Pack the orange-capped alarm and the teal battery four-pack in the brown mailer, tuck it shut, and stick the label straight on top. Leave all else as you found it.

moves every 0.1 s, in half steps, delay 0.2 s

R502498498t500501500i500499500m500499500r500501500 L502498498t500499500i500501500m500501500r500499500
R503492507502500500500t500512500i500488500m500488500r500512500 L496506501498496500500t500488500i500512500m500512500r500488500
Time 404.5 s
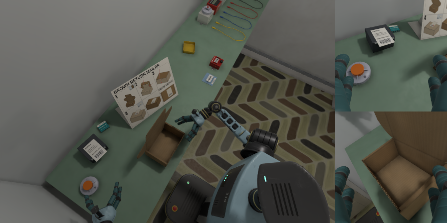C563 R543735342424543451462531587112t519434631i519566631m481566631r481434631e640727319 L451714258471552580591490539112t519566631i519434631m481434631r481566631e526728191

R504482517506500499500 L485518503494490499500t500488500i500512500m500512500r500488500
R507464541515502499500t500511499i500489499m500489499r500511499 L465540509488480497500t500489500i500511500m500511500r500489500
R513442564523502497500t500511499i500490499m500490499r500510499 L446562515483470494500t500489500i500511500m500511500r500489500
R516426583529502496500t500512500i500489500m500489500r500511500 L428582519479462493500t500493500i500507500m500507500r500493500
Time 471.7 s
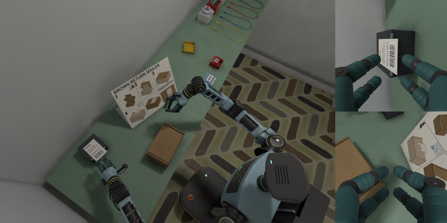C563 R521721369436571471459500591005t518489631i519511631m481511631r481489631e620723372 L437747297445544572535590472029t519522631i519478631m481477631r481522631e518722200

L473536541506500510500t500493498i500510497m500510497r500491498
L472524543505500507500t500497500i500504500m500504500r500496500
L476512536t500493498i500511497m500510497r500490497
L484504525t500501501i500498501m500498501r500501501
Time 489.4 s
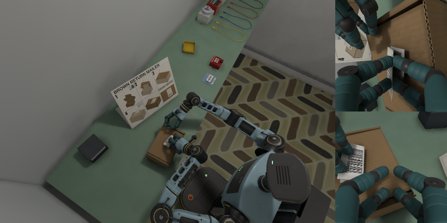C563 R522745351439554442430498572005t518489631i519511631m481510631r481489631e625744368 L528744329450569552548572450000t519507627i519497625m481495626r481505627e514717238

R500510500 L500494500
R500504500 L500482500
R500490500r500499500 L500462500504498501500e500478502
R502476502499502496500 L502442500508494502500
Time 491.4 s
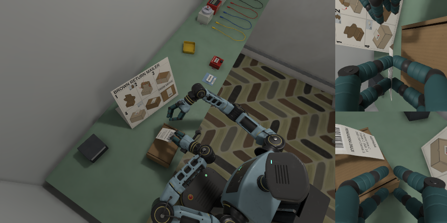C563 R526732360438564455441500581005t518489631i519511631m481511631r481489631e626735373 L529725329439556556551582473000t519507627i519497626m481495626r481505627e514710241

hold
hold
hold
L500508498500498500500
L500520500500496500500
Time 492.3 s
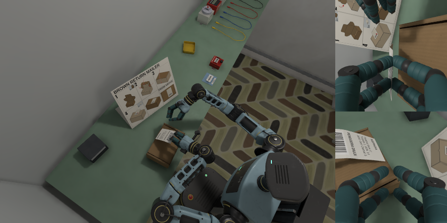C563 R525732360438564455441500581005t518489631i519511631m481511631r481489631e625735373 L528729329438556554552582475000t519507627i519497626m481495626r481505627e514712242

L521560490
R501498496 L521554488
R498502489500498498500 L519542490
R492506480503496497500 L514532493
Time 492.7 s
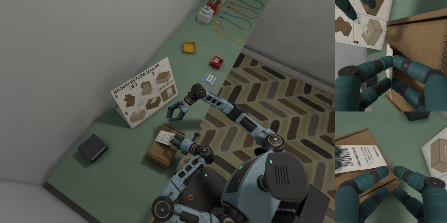C563 R526732360438564455441500581005t518489631i519511631m481511631r481489631e625735373 L530739328435556552552582477000t519507627i519497626m481495626r481505627e515715244

R481514463503492495500
R473520447506488493500 L505508497
R465524437506486493500
R465524435508484493500
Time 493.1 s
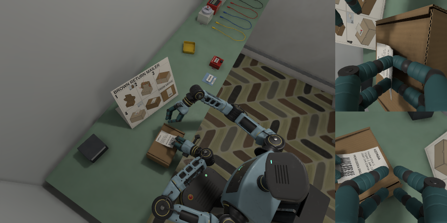C563 R524734356440566454439500579005t518489631i519511631m481511631r481489631e624734372 L532744328435556552552582477000t519507627i519497626m481495626r481505627e515718244

R471518446506488493500
R480514459505490495500
R489508475
hold
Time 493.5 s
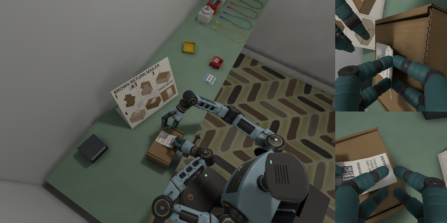C563 R518738347447570452433500574005t518489631i519511631m481511631r481489631e617733368 L532744327435556552553582477000t519507627i519497626m481495626r481505627e515718244

hold
Lt500485492m500529478r500472478
hold
hold
R499502494
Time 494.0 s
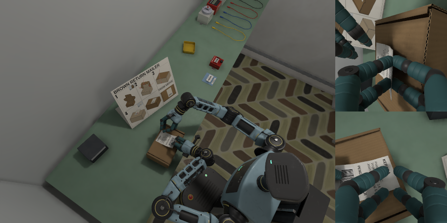C563 R517739345449571452431500573005t518489631i519511631m481511631r481489631e615732366 L532744327435556552553582477000t519507627i519497626m481495626r481505627e515718244

R497506487 L503500497
R491512476 L505500495
R485518466 L507500495
R483522464 L507498495
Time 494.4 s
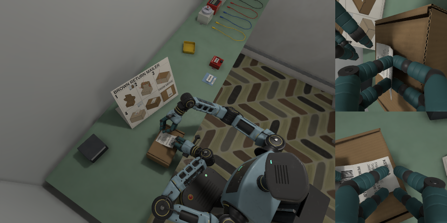C563 R516739344448571452432500573005t518489631i519511631m481511631r481489631e614732366 L532744327435556552553582477000t519507627i519497626m481495626r481505627e515718244

R487526466 L507498497
R493528476
R497528485 L504500499
R499524494
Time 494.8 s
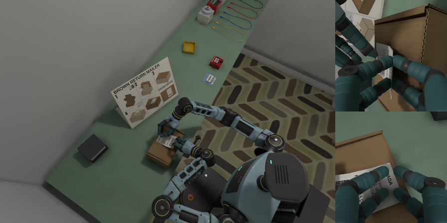C563 R514743338449571452431500573005t518489631i519511631m481511631r481489631e613733364 L533744327435556552553582477000t519507627i519497626m481495626r481505627e515719245

R500518498 Lt500488494i500518489m500523485r500477485
R500518498m500501501 Lt500496498i500506497m500508496r500492496
Lt500501500i500499500m500499500r500501500
Lt500503500i500497500m500497500r500503500
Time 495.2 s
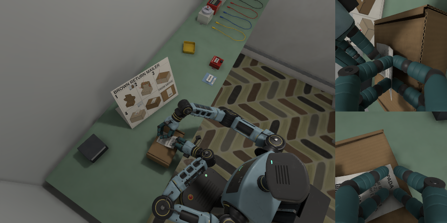C563 R513745337448570452431499573005t518489631i519511631m481510630r481489631e613735363 L534745327435556552552582477000t519507627i519496626m481495627r481505627e515719245

R500518500m500501502r500500501 Lt500505500i500495500m500495500r500505500
Lt500510502i500488503m500489502r500511502
Lt500512503i500488504m500489503r500514503
Lt500513504i500490504m500491503r500515503
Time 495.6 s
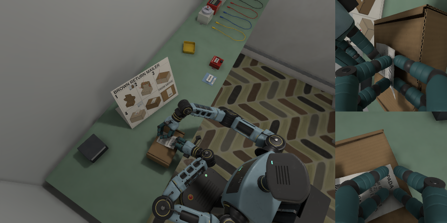C563 R513745337448570452431499573005t518489631i519511631m481511630r481489631e613735363 L534745327435556552552582477001t519510627i519494626m481492627r481508628e515719245

Lt500510503i500493502r500512502
L504498499t500507502m500497502r500509502
Rm500502502 L509496496t500498500i500502500m500501501r500498500
L518496492t500491498i500510498m500508498r500489498
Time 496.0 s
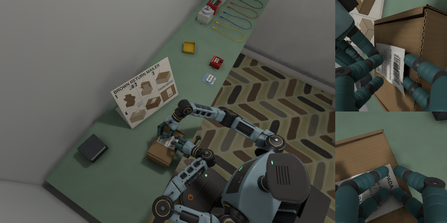C563 R513745337448570452431499573005t518489631i519511631m481510630r481489631e613735363 L534744327435556552552582477029t519526632i519481630m481481630r481523631e515719245

L530496486t500486496i500516495m500515495r500481494
Rm500503503r500501500 L541494480t500491497i500512496m500512496r500486495
L544492475t500504501i500490502m500492502r500508501
Rm500507503 L540492478r500514502
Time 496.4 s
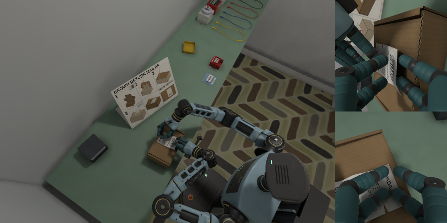C563 R513745337448570451431500573005t518489631i519511631m481508630r481487631e613735363 L536744326435556552552582477009t519516629i519491628m481489628r481512630e516719245

Rm500509504r500504500 L533494483t500506502r500513501
Rm500509503 L518498492r500505500
Rm500509503r500504500 Lr500499500
Rm500510503
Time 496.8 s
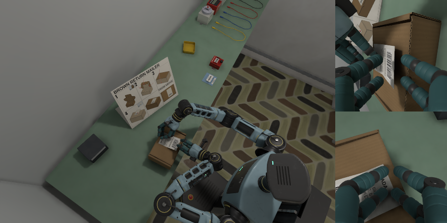C563 R514745337448570451431500573005t518489631i519511631m481507631r481487631e613735363 L542743322435556552552582477025t519521631i519480630m481480631r481524631e517719248

Rr500505500
Rm500511503r500505499
hold
Rm500512503
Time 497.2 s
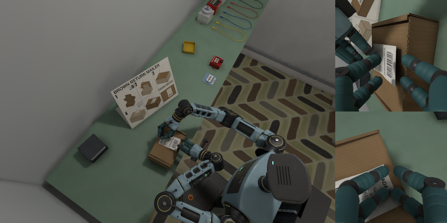C563 R514745337449570451431500573005t518489631i519511631m481508631r481488631e613735363 L543743322435556552552582477027t519521631i519479631m481479631r481522631e517719249

hold
Rm500512503 L493502503
Rm500513503
L493504503
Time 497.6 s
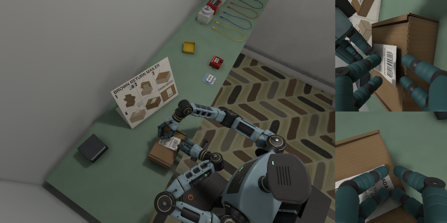C563 R514745336449570451431500573005t518489631i519511631m481509630r481489631e613735363 L543743322435556552552582477027t519521631i519479631m481479631r481521631e517719249

Rr500504499 Le498492498
Rm500512503
hold
Rm500512504r500504500
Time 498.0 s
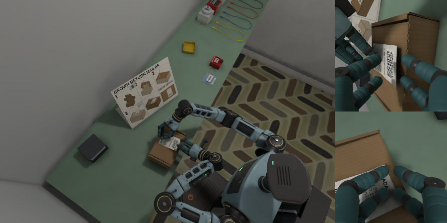C563 R514745336449570451431500573005t518489631i519511631m481511630r481489631e613735363 L542743322435556552552582477027t519521631i519479631m481479631r481521631e517719249

R495518505 L498498502
R495512503 L498490502
R497506503m500511504e499508496 L497478503e500474502
R501494504500500502500 L493464505498502500500e497454497
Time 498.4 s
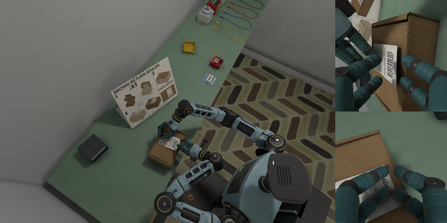C563 R514745336449570451431500573005t518489631i519511631m481511631r481489631e613735363 L542743322435556552552582477027t519521631i519479631m481479631r481521631e517718249

R510484510497498505500 L484452507494506499500t500499500i500501500m500501500r500498500
R525478526492496510500m500509503 L466454513486512497500t500496499i500506499m500506499r500493498e491448467
R542476542484494517500m500502501r500498500 L448466521479520493500t500499500i500500501m500501500r500499500
R552486552481494520500m500493498r500497500 L428484529475524492500i500500501m500499500
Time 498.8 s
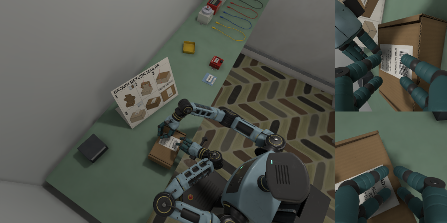C563 R514744337448570451431500573005t518489631i519511631m481517633r481492631e613735363 L541739323436557552552582475027t519521631i519479631m481479631r481521631e516713248

R551500556479494520500m500491497r500497500 L414502536473524492500
R537514545484494515500m500492497 L409518539481520494500i500499500
R525522528490496510500 L409528539488512497500
R512526513 L416532537e497516487
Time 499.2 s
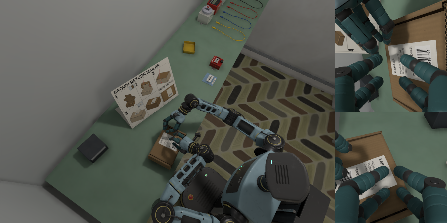C563 R522741345443558442429500570005t518489631i519511631m481514632r481490631e621740367 L529736329445567550551574457024t519520631i519480631m481480631r481520631e514709241

R505524503 L426534531498502500500e498512491
R504520501 L443534524
R502516498 L461536518
L477534511
